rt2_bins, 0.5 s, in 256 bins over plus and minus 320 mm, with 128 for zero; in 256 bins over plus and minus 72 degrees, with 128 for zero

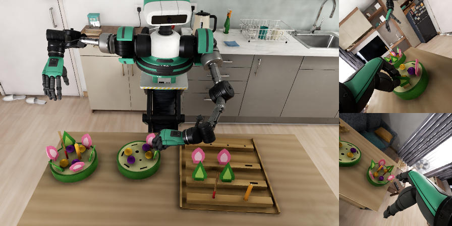R 392 -438 1093, 0 0 -100, 100 0 0, 96, tips 15 -12 123, 21 106 124, 4 106 125, -13 107 122, -28 104 102. L 569 -24 932, -10 -46 -89, 12 88 -46, 0, tips 15 -37 124, 24 -52 126, 6 -53 125, -10 -41 58, -22 -41 52. Base. Camera 1265 -19 1630, -80 4 -60, 2 100 3

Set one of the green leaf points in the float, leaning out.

0 128 128 128 128 128 128 0 128 128 128 128 128 128 128 128 128 128 128 128 128 128 128 128 128 121 128 128 128 236 128 132 129 128 126 129 128 125 129 128 128 128 128 128 128 128 128 128
